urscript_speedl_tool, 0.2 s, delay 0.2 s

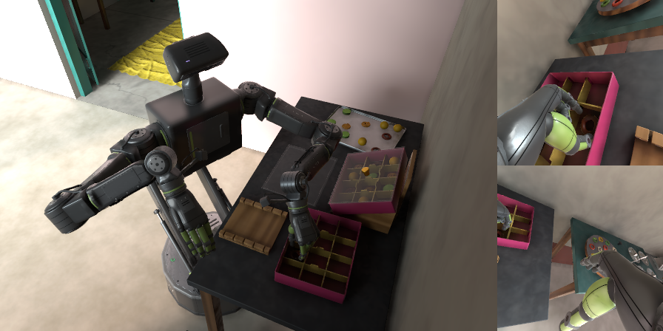R -145 816 598, 0 100 0, 61 0 -79, 96, tips 15 -12 123, 21 106 124, 4 106 125, -13 107 122, -28 104 102. L 135 1014 676, -7 100 -4, -39 1 92, 25, tips 15 -18 125, 15 -73 125, 6 -44 66, -9 -40 59, -21 -40 54. Base. Camera 1053, -1 69 72, 100 2 0

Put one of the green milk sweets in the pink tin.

speedl(in_tool([-0.002, 0.001, 0.001, 0.00, 0.00, 0.00]), a=5) # right
rq_move(0) # right
set_thumb([0.000, 0.000, 0.000]) # right
set_index([0.000, 0.000, 0.000]) # right
set_middle([0.000, 0.000, 0.000]) # right
set_ring([0.000, 0.000, 0.000]) # right
set_little([0.000, 0.000, 0.000]) # right
speedl(in_tool([-0.049, 0.064, -0.155, 0.00, 0.00, 0.00]), a=5) # left
rq_move(172) # left
set_thumb([0.000, 0.000, 0.000]) # left
set_index([0.000, 0.000, 0.000]) # left
set_middle([0.000, 0.000, 0.010]) # left
set_ring([0.000, 0.000, 0.011]) # left
set_little([0.000, 0.000, 0.005]) # left
set_base([0.000, 0.000, 0.00])
